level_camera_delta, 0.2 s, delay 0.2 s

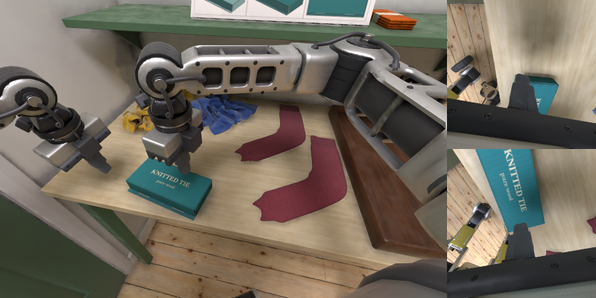R -85 311 259, 0 100 0, 44 -1 90, 0. L -285 341 284, 6 99 12, 44 -14 89, 0. Base. Head -18 45. Camera 428, 0 70 71, 100 0 0

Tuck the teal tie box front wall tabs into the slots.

R502500501500500500500 L501500501500500500500 B500500390 E500500
